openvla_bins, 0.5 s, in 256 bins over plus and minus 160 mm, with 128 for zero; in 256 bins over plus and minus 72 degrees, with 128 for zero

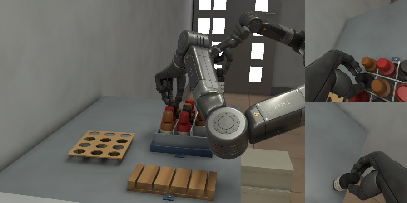R 269 -124 1585, -2 97 26, -98 -7 20, 20, tips 15 28 124, 24 64 125, 6 61 125, -10 40 60, -21 39 54. L 62 -1 1243, -4 96 28, 54 25 -80, 24, tips 16 -26 124, 24 -65 125, 7 -65 126, -10 -43 57, -22 -41 52. Base. Camera 1243, 2 -97 -26

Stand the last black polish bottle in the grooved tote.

115 86 67 128 118 125 11 129 133 126 127 126 127 128 126 127 128 128 127 127 129 126 86 123 79 136 107 116 118 128 136 128 128 120 128 128 119 128 128 129 131 128 129 132 128 128 128
